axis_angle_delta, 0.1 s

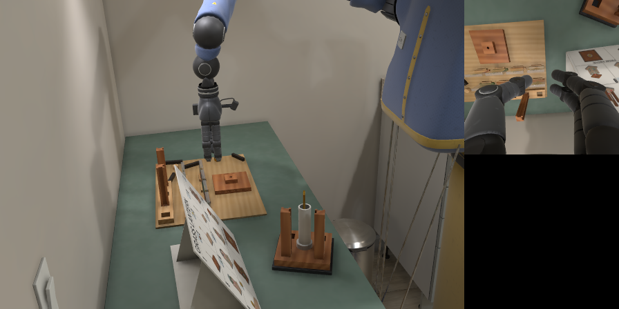R 705 -87 239, 0 1 -100, 6 100 1, 35, tips 0 -29 176, 15 28 178, -15 28 178. Base. Camera 707 1293 850, -4 -91 -41, -100 7 -6

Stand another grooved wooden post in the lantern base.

position: 4.2 -4.8 -0.5; rotation: -0.31 -0.33 0.89 2.3; thumb: 0.0 0.0 0.0; index: 0.0 0.1 0.0; middle: 0.0 0.0 0.0
base: 0.0 0.0 0.0
